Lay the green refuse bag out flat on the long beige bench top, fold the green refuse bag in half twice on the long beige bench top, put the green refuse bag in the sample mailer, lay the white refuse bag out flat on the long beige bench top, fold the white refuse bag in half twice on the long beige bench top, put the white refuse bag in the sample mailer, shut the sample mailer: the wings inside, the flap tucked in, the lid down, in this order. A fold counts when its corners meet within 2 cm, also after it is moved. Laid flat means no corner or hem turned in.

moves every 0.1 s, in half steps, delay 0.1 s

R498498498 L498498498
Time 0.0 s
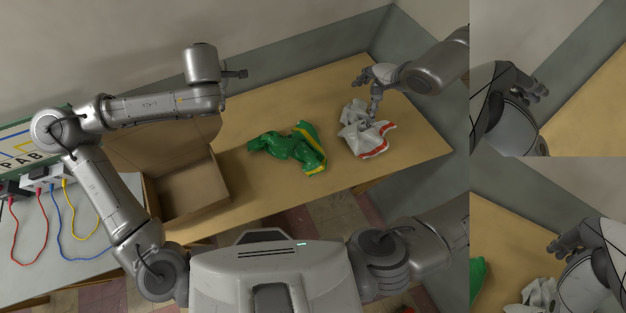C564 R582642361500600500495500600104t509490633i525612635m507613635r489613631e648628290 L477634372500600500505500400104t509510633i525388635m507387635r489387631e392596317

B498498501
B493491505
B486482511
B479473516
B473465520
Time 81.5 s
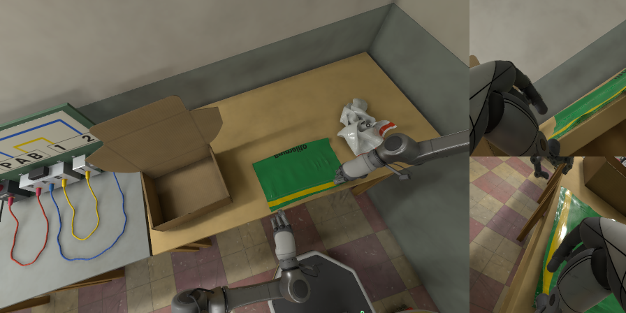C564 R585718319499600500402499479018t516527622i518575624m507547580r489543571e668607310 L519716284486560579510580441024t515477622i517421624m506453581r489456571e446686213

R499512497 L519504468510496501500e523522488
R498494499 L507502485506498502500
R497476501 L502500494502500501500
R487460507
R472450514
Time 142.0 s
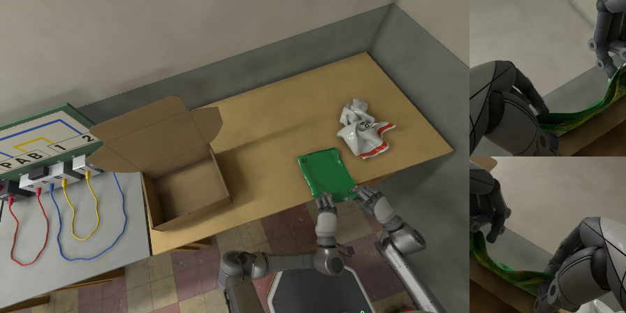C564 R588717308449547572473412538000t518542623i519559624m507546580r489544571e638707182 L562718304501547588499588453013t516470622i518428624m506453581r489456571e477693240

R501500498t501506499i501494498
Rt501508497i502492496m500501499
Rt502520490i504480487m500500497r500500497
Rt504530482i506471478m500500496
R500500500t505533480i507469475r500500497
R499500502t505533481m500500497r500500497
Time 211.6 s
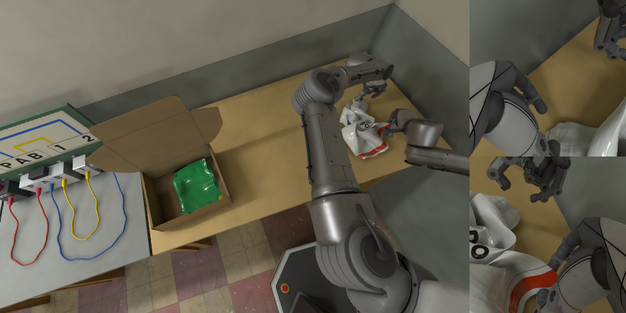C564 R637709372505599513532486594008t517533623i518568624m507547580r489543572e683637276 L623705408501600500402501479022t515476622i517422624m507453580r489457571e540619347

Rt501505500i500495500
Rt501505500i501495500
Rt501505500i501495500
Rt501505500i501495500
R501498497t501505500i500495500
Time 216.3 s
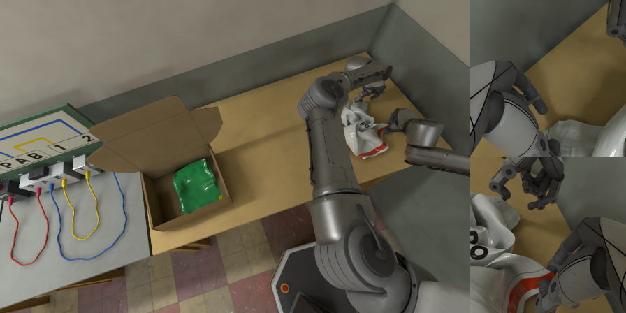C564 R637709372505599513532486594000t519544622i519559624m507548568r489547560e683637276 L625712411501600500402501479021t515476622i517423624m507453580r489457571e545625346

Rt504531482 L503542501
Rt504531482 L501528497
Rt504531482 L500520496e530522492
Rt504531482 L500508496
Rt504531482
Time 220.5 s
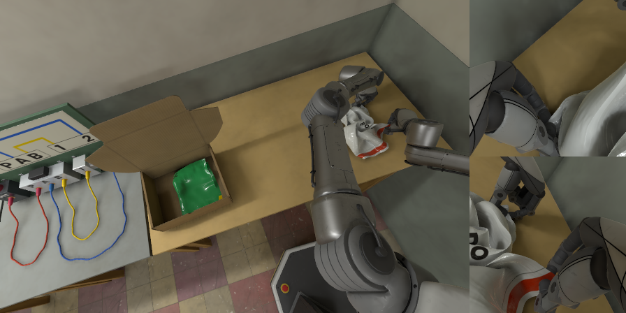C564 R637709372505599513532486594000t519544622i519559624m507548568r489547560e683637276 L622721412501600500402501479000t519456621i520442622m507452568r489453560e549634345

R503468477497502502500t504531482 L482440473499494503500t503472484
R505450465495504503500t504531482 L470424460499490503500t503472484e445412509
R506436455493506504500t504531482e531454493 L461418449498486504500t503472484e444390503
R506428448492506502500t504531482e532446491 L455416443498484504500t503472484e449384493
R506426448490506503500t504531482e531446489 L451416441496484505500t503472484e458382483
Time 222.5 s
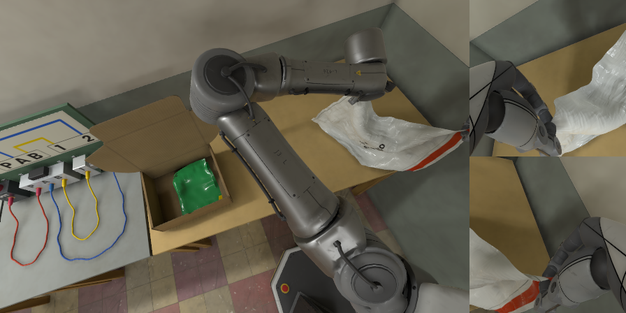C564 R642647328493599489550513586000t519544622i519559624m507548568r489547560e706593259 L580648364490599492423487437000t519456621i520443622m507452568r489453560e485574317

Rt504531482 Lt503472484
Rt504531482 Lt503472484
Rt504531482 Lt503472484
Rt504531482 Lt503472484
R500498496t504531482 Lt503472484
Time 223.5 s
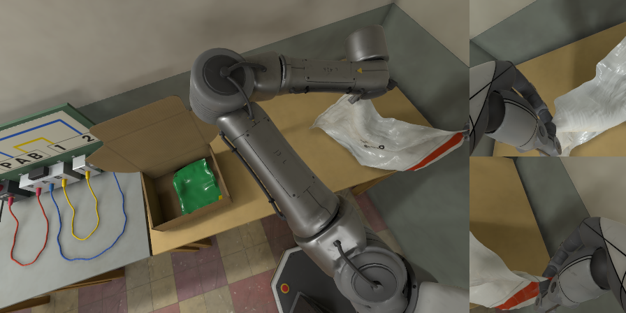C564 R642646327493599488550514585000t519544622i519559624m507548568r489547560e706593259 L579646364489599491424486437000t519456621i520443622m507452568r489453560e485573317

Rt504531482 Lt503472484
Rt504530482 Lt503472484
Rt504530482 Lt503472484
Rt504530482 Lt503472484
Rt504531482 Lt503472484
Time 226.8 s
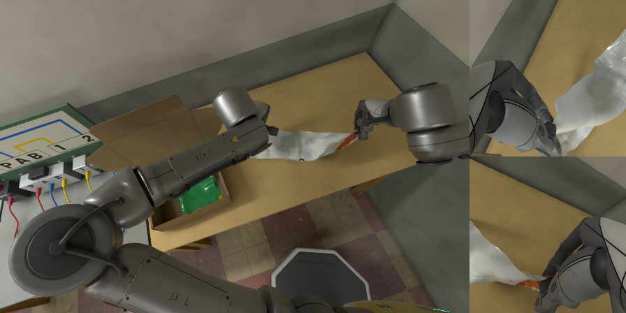C564 R570646334500599486504514599000t519544622i519559624m507548568r489547560e659593304 L498646336495599487463486408000t519455621i520442623m507452568r489453560e437573251

Rt504531482 Lt503472484 B491502569
Rt504531482 Lt503472484 B491501562
Rt504531482 Lt503472484 B492501554
Rt504531482 Lt503472484 B494501545
Rt504531482 Lt503472484 B496501535
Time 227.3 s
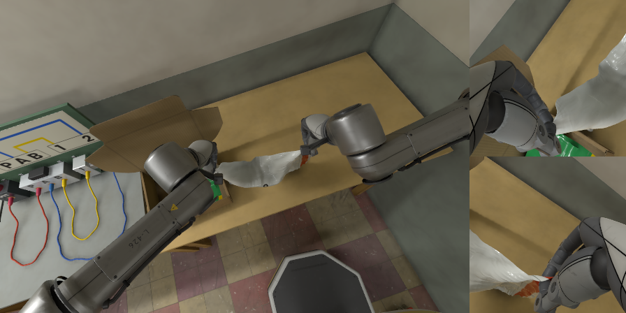C564 R535646323503599486480514597000t519544622i519558624m507548568r489547560e629593316 L464646308498599486486486402000t519455621i520443623m507452568r489453560e426573210

Rt504531482 Lt503472484 B497501524
Rt504531482 Lt503472484 B498501512
Rt504531482 Lt503472484
Rt504531482 Lt503472484
Rt504531482 Lt503472484
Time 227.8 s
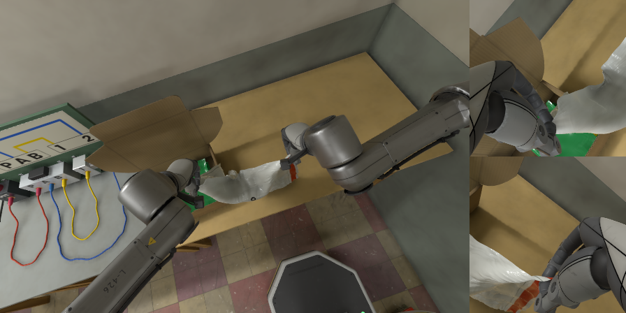C564 R525646318504599487472514595000t519544622i519558624m507548568r489547560e619593319 L455647298499599486494486401000t519455621i520443623m507452568r489453560e425573198

Rt504531482 Lt503472484
Rt504531482 Lt503472484
Rt504531482 Lt503472484
Rt504531482 Lt503472484
Rt504531482 Lt503472484
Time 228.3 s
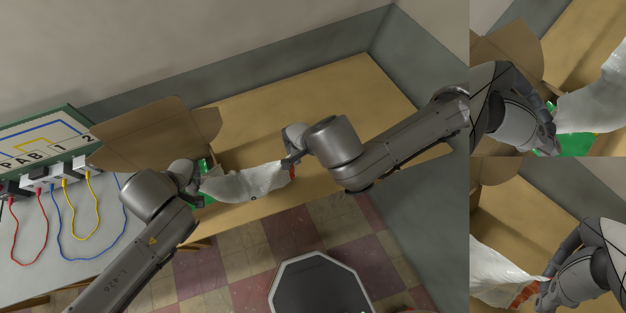C564 R525646318504599487472514595000t519544622i519558624m507548568r489547560e619593319 L456646298499599486493486401000t519455621i520443623m507452568r489453560e425573198

Rt504531482 Lt503472484
Rt504531482 Lt503472484
Rt504531482 Lt503472484
Rt504531482 Lt503472484
Rt504531482 Lt503472484
Rt504531482 Lt503472484
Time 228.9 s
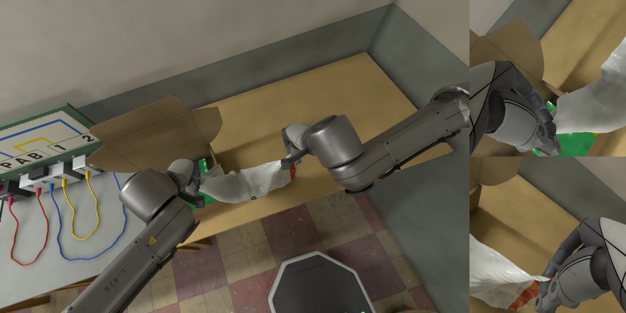C564 R525646318504599487472514595000t519544622i519558624m507548568r489547560e619593319 L456646298499599486493486401000t519455621i520443623m507452568r489453560e425573198

Rt504531482 Lt503472484
R505498497t504531482 Lt503472484
R522496496498498501500t504531482 L516496494498500499500t503472484
R545494494495496503500t504531482 L534494491495498496500t503472484
R574490495491494504500t504531482 L558488488493496494500t503472484
R598488493486492504500t504531482 L576486483490496491500t503472484
R611488491486490504500t504531482 L583486480488496490500t503472484
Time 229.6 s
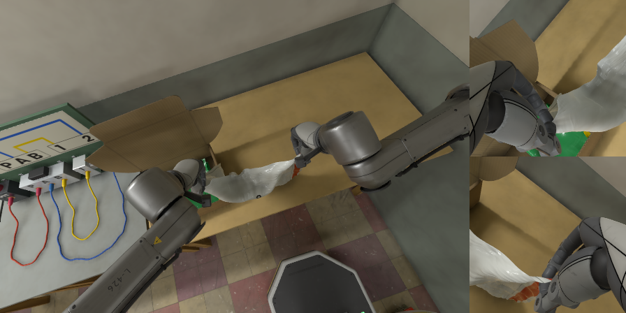C564 R533646318503599483470517594000t519544622i519558624m507548568r489547560e629593319 L462646297502599483494483402000t519455621i520442623m507452568r489453560e426572199

R614486489484490504500t504531482 L583488480488496490500t503472484
R612486489484490504500t504531482e624496461 L579488479489496488500t503472484e518474530
R609488490484490504500t504531482 L579488479489498488500t503473484e522470533
R611486491484490504500t504531482 L581486478489498488500t503473484i506527480
R613486491484490504500t504531482 L581486480488496490500t503472484
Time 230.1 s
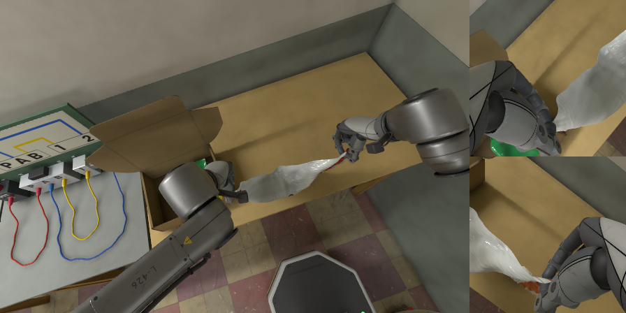C564 R559643315500596472461526589000t519544622i519559624m507548568r489547560e662593310 L481643292511596475496475403000t519455621i520442623m507452568r489453560e430566206

R613488491484490504500t504531482 L581488480488496490500t503472484
R611488491484490504500t504531482 L581488480489496488500t503473484
R610488488484490504500t504531482 L581488480489496488500t503473484e528472539
R609488490484490504500t504531482 L579488479489496488500t503473484e532472541
R603494490484490504500t504531482 L574496482490496491500t503473484e530478540
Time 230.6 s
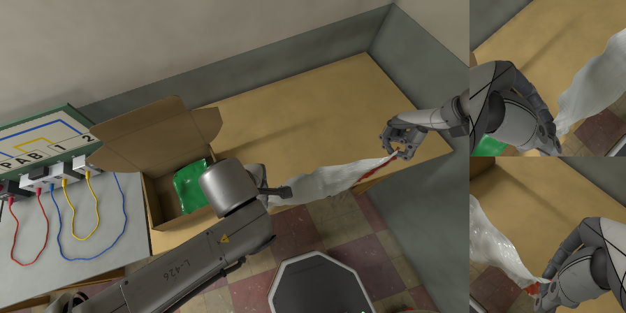C564 R591640312499591459452536580000t519544622i519559624m507548568r489547560e691591289 L506639286521591464496464407000t519455621i520443623m507452568r489453560e436559215

R592506491486492504500t504531482 L565508484490496491500t503473484e526488541
R566532496491494504500t504531482 L547534489492498491500t503473484e518502545
R538564499494496500500t504531482 L524564495t503473484e509516548
R515588500t504531482 L507590498t503473484
R500602500t504531482 L498604499t503473484
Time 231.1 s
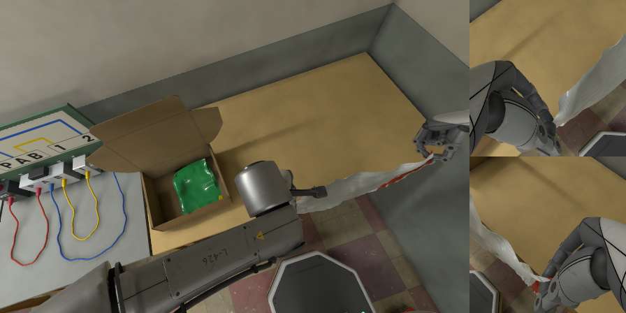C564 R612646310499586450445542572000t519544622i519559624m507548568r489547560e703591273 L521646283528587458495458409000t519455621i520443623m507452568r489453560e442557226

R496606499t504531482 L496608499t503473484e498550558
R498602499t504531482 L498606499t503473484e496558557
R499586498t504531482 L499590498t503473484e490564547
R499568498t504531482 L497568497t503473484e489560532
R499538498t504531482 L497540497t503473484e491538518
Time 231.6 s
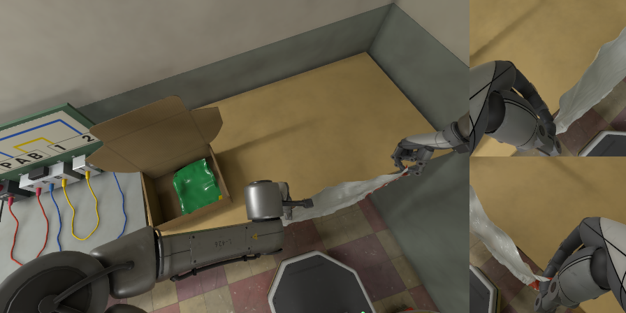C564 R612673311500586449445543572000t519544622i519559624m507548568r489547560e703600277 L521673283528586458495457410000t519455621i520443623m507452568r489453560e441571241

R499512498t504531482 Lt503473484
Rt504531482 Lt503473484
Rt504531482 Lt503473484
Rt504531482 Lt503473484
Rt504531482 Lt503473484
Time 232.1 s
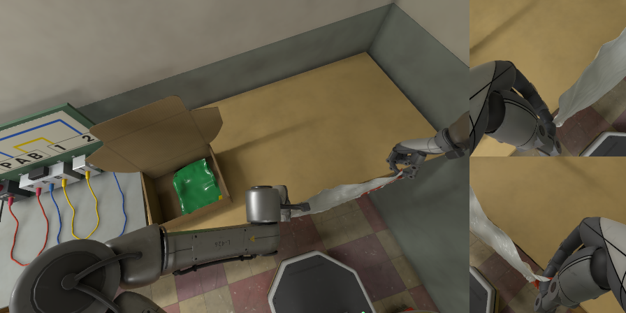C564 R612678311500586449445542572000t519544622i519559624m507548568r489547560e703602277 L521678283528586458495458409000t519455621i520443623m507452568r489453560e439576243

R496498499t504531482 L496500499t503473484
R494498500t504531482 L494502498t503473484
Rt504531482 L494500498t503473484
Rt504531482 Lt503473484
Rt504531482 Lt503473484
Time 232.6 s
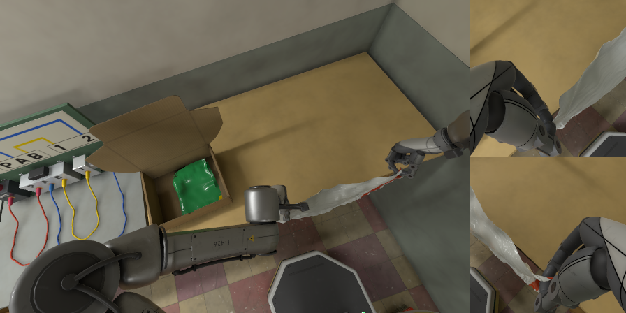C564 R612678312500586449445542572000t519544622i519559624m507548568r489547560e703603278 L521678283528586458495458409000t519455621i520443623m507452568r489453560e439576242

Rt504531482 L499500498t503473484
Rt504531482 Lt503473484
Rt504531482 Lt503473484
Rt504531482 Lt503473484
Rt504531482 Lt503473484
Rt504531482 Lt503473484
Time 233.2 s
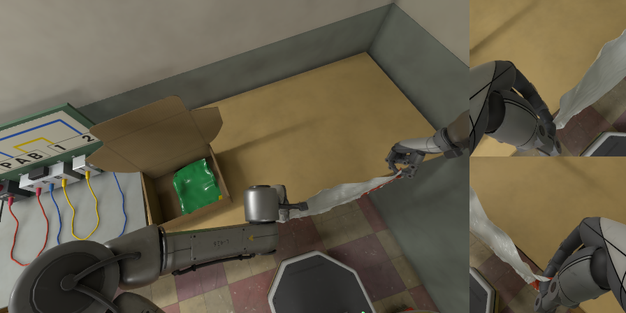C564 R611678312500586449445542572000t519544622i519559624m507548568r489547560e703603278 L520678284528586459495458409000t519455621i520443623m507452568r489453560e439576242

Rt504531482 Lt503473484
Rt504531482 Lt503473484
Rt504531482 Lt503473484
Rt504531482 Lt503473484
Rt504531482 Lt503473484
Rt504531482 Lt503473484
R495506511504502499500t504531482 L497506510501498502500t503473484
R492516529509504498500t504531482 L492516527507496506500t503473484
R487530552516506496500t504531482 L488530549511492512500t503473484
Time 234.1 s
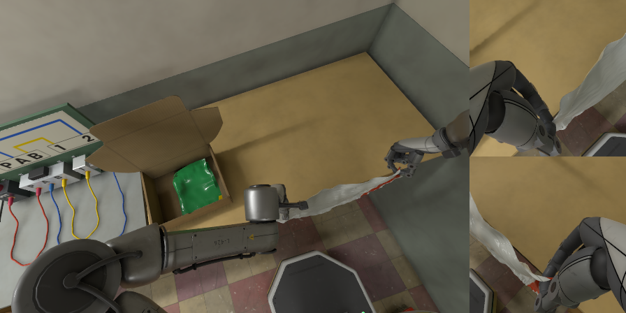C564 R611679314500587451446541574000t519544622i519559624m507548568r489547560e703603279 L520679285528587460497459409000t519455621i520443623m507452568r489453560e439576243

R484540570522510496500t504531482e474536538 L483540566514490515500t503473484
R479546579526512495500t504531482 L481546574518488518500t503473484
R478548583526512495500t504531482 L479548577519488520500t503473484
R478550583527512493500t504531482 L481550578519488520500t503472484e529550552
R480548584529512494500t504531482 L481550578520488518500t503472484e528548548
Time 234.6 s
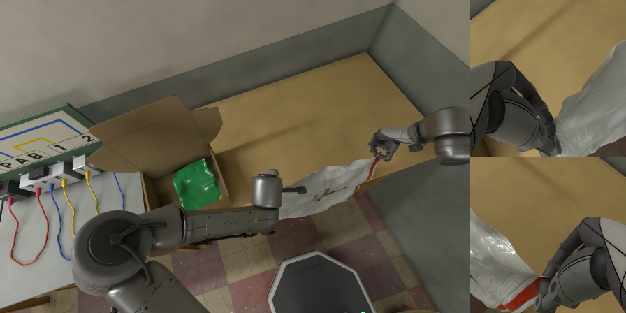C564 R606691335500595468455528585000t519544622i519559624m507548568r489547560e697613288 L515691305517595474511472405000t519455621i520443623m507452568r489453560e442587253

R480548584528512496500t504531482 L481548580522488519500t503473484e528554546
R477548585528512496500t504531482 L479548579521488521500t503473484e534556547
R475544586524510497500t504531482 L478544583517490520500t503472484e535548544
R474540588520506497500t504531482 L475540586514494517500t503472484e538544540
R473534592515504500500t504531482 L474534590510496515500t503472484e545536540
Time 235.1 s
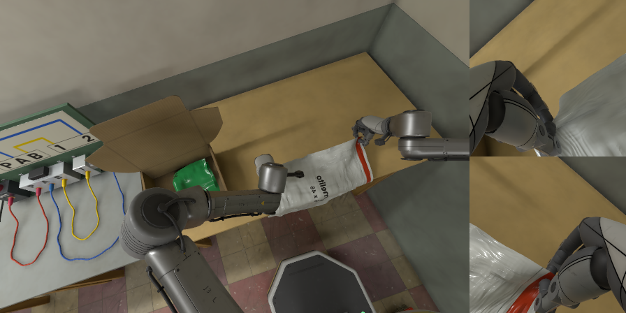C564 R601704359502599489464511593000t519544622i519559624m507548568r489547560e687629297 L509704327502599489523489403000t519455621i520443623m507452568r489453560e451599266

R471528594512502501500t504531482 L473530594508498517500t503473484e547530539
R469526593512500503500t504531482 L473526594508500517500t503473484e550534537
R469526591510500503500t504531482 L471526592506500514500t503472484e552536536
R475522578508502502500t504531482 L475520578505500512500t503472484
R480514561508502502500t504531482 L482514561505502510500t503472484
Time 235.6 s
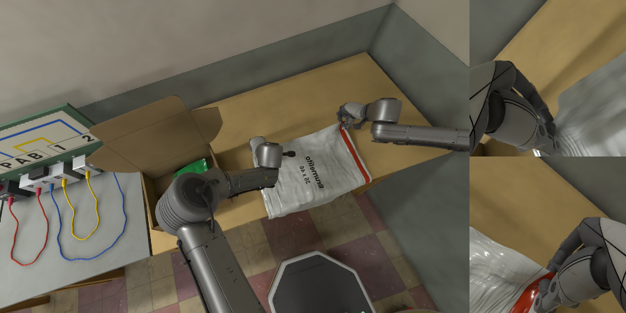C564 R593712384501600497465503594000t519544622i519559624m507548568r489547560e671639306 L501713353489599494525497403000t519455621i520443623m507452568r489453560e463607275

R488506534t504531482 L490508535t503473484
R495498511t504531482 L495500511503500503500t503473484
R498494499504500499500t504531482 Lt503472484
Rt504531482 Lt504472485
Rt504531482 L499498498502500501500t503472485
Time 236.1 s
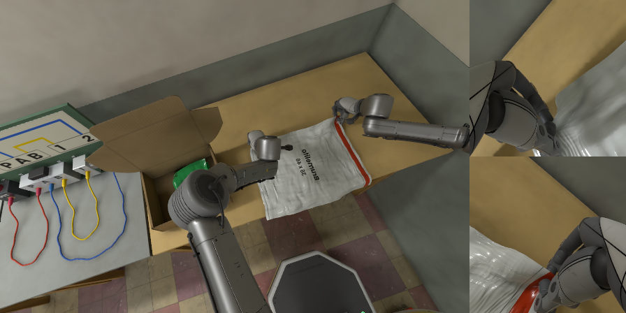C564 R591714391500600500466500594000t519544622i519559624m507548568r489547560e665642308 L500714359485599496524500403000t519455621i520443623m507452568r489453560e468611278

Rt504531482 Lt503472484
Rt504531482 Lt503472484
Rt504531482 L499498498t503472484
Rt504531482 Lt503472484
Rt504531482 Lt503472484
R501498496t504531482 L499498496t503472484
Rt504531482 Lt503472484
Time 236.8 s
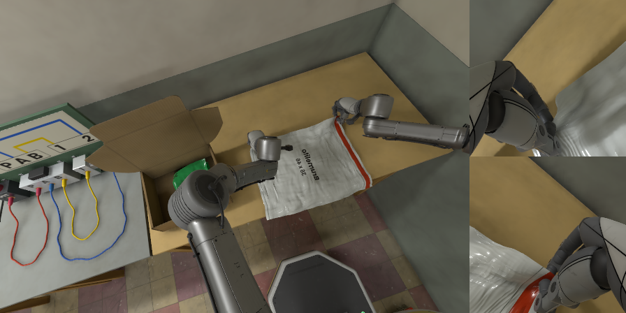C564 R591714391500600500466500594000t519544622i519559624m507548568r489547560e665642308 L499714359484599496524500403000t519455621i520443623m507452568r489453560e468611278

Rt504531482 Lt503472484
Rt504531482 Lt503472484
Rt504531482 Lt503472484
R496498499t504531482 L498498499t503472484
R492500506t504531482 L497500503t503472484
R489502516t504531482 L493504508t503472484
R484504527t504531482 L492506514t503472484
R480506532t504531482 L489506518t503472484
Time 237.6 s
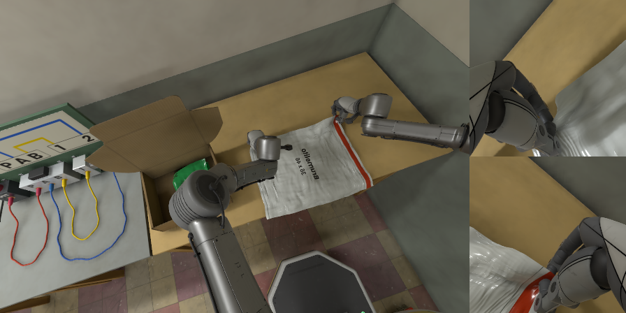C564 R590715393500600500466500594000t519544622i519559624m507548568r489547560e663643309 L499715360484599496524500403000t519455621i520443623m507452568r489453560e468612278

R478506533t504531482 L489508518t503472484
R478504531t504529484i507472480e449502518 L491508516t503474485i505525481e517514507
R482502526t501515491i503485489m500499504r500498503 L492504512t501487493i503513491m500500503r500502503
R488500519t498493499i499506498m499499508r500497507 L495500511t498509500i499492499m499502508r500503507
R495500511t497480500i498519500m499500509r500499506 L494500507t496521501i497480501m499501507r500501508
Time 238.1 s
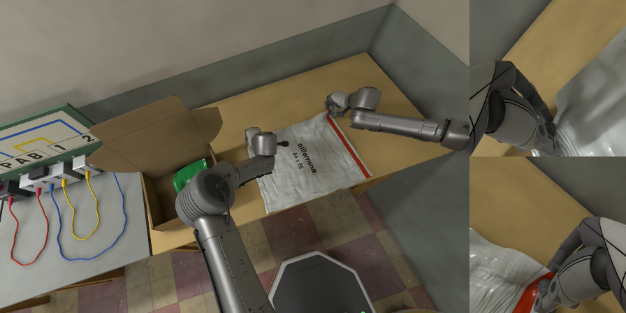C564 R585717402500600500466500594000t519544622i520559624m507548569r489546561e652643313 L497717365485599496524500403000t519455621i520443622m507452569r489454561e471615280

R496498505t496477501i496521501m500500507r500498507 L497500503t496523502i497478502r500501506
R497496503t498485501i498514501m500500502r500499505 L497498503t498514501i498486501m500500502r500501505
R497496503t499496500i499504500m500500503 L497498503i499496500m500500505
R497498503 L497498503
R497498503i500499500m500500502 L499498504t500499500i500501500
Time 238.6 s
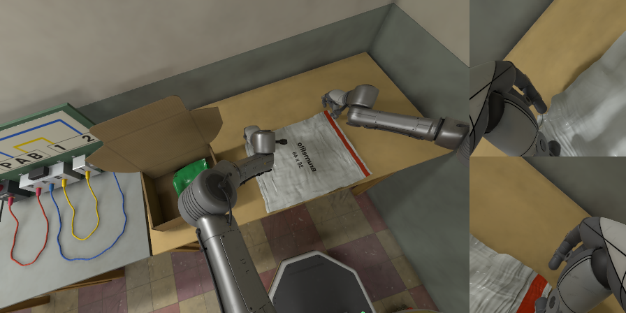C564 R584717404500600500466500594025t515522622i517579623m507547578r489543571e649644314 L496717368484599496525500403024t515478622i517421623m507454578r489457571e472616280

R498496501 L499498504
R498496501 L497496503
R497496503 L497496503
R496492507502500501500 L496492507502500501500
R494484515505500504500 L492486514506500502500
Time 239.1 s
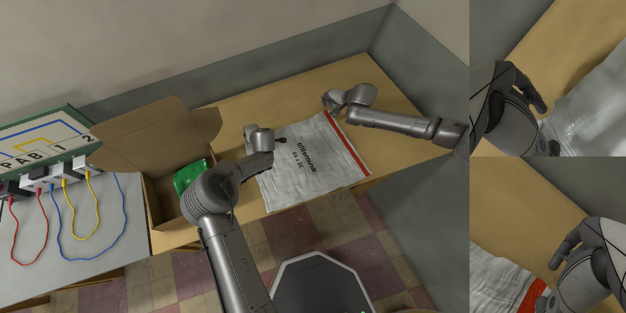C564 R583717406500600500466500594023t515523622i517578623m507547580r489543571e647644314 L495717369484599496524500403023t515477622i517422623m506453580r489457572e473616281

R498474522507500504500 L486474519508500500500
R506460523506500502500 L479460515506500500500
R515450519 L475450507502500501500e495468496
R522448511497500497500 L474450497496500499500
R522456504493500496500 L476458491494500498500
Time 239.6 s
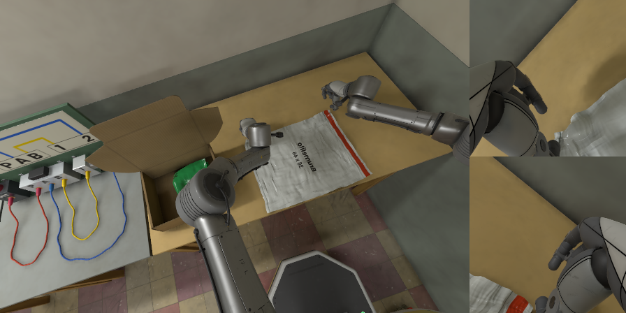C564 R584709412498600504466496594023t515523622i517578623m507547580r489543571e646640315 L491710374484599500524504403023t515477622i517422623m506453580r489457572e471612280

R513476500 L486476492
L495492494498500499500
hold
R499498496
R499496496 L498502501502500501500
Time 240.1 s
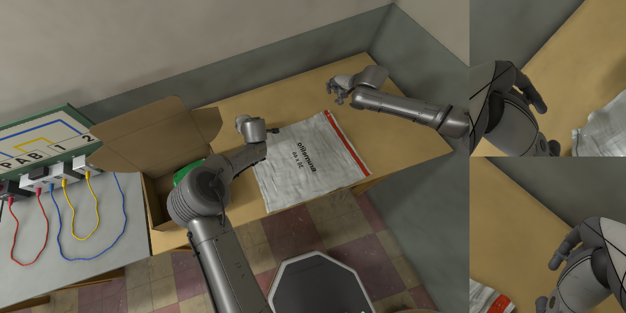C564 R587704413500600501466499594023t515523622i517578623m507547580r489543571e647636316 L488704373485599497524501403023t515477622i517422623m506453580r489457572e469607279

L493520510508500502500
L488540521513500504500
L486556527515500504500
L488558526515500504500e519578506
L492548514512500501500e519564508
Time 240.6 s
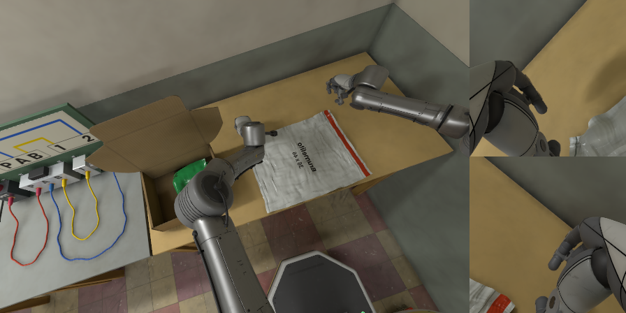C564 R587704413500600501466499594023t515523622i517578623m507547580r489543571e647636316 L486712378482598504524509403023t515477622i517422623m506453580r489457572e470617279

L496534505
L496518499
L495510496
L488504497
L482504497
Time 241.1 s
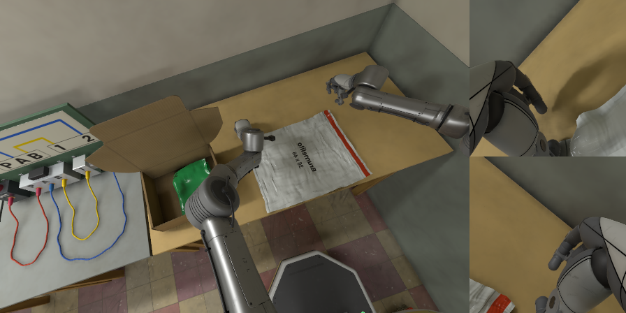C564 R587704413500600501466499594023t515523622i517578623m507547580r489543571e647636316 L485720380482598509524514404022t515476622i517422623m506453580r489457572e472626280

L478504498
L478502498t500502501
L482502497
L488500497
L493490496
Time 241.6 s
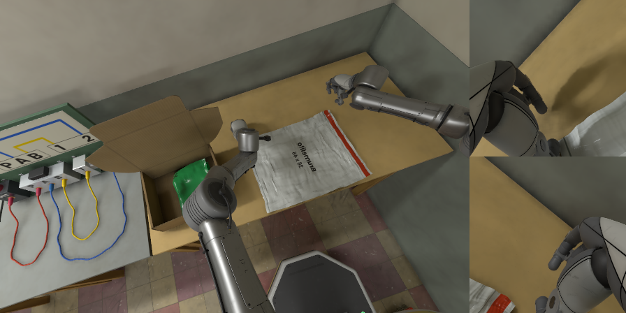C564 R587704413500600501466499594023t515523622i517578623m507547580r489543571e647636316 L481720381482598509524514404022t515476622i517422623m506453580r489457572e470626279

L500474494498500499500t499502501
L510452488492500500500
L520440483486500498500t500500499e517438513
Re486502504 L525440480485500496500e521436512
L522452481485500496500t500499500
